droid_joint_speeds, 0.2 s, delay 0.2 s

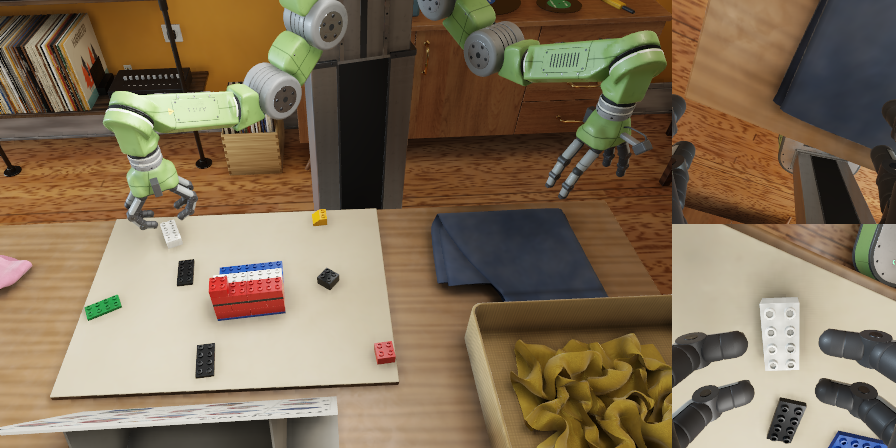R joints 62 -24 59 75 124 142 -40, 248 -515 67, 0 0 -100, -21 98 0, 42, tips 18 -29 131, 18 29 130, -18 28 131, -18 -28 131. L joints 21 -28 81 62 115 154 -164, 427 326 143, 0 0 -100, 20 -98 0, 126, tips 18 74 147, 18 -74 147, -18 -74 147, -18 74 147. Torso joints 731. Base. Camera 1099 -332 824, -69 15 -71, 23 97 -2

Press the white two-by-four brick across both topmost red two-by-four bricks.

[0.01, 0.14, -0.32, 0.00, 0.24, -0.33, 0.21, 0.67, 0.000, 0.000, 0.000, 0.000, 0.000, 0.000, 0.000, 0.000, 0.000, 0.000, 0.000, 0.000, 0.00, -0.01, 0.01, 0.01, 0.00, 0.00, 0.00, 0.00, 0.000, 0.000, 0.000, 0.000, 0.000, 0.000, 0.000, 0.000, 0.000, 0.000, 0.000, 0.000, 0.000, 0.000, 0.000, 0.00]
